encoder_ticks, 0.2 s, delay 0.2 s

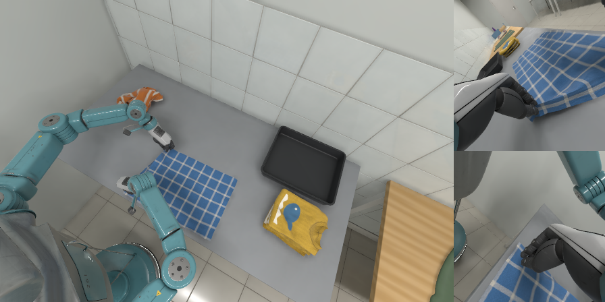R joints 96 -4 -86 84 98 -62 -32, 398 171 832, 0 0 -100, -41 91 0, 0, tips 13 39 124, 22 51 126, 4 52 125. L joints 91 52 -73 78 106 -66 -46, 611 268 831, -1 0 -100, -41 91 0, 0, tips 15 -38 126, 20 -53 126, 4 -52 126. Torso joints 165. Base. Camera 489 -235 1692, 35 33 -88, 77 -63 7
3136,2007,1075,3000,3168,1346,1683,0,13,39,124,22,51,126,4,52,125,3078,2637,1218,2937,3252,1295,1526,0,15,-38,126,20,-53,126,4,-52,126,165,0,0,2048

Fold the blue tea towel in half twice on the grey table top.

3132,1993,1072,2986,3164,1349,1682,45,14,17,124,22,77,126,4,76,125,3078,2637,1218,2937,3252,1295,1526,0,17,-59,118,20,-39,121,5,-45,122,165,0,0,2048
